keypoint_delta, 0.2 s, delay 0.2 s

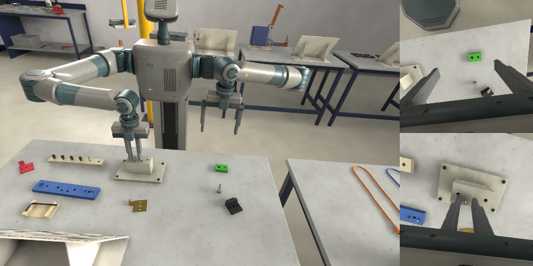R -231 625 659, 0 100 0, 100 0 4, 25. L 112 515 731, 0 100 0, 100 0 -5, 128. Base. Camera 724, 4 59 81, 100 -6 0

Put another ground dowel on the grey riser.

R491462502499499501499499497 L500500500500499500500500500 B500500500
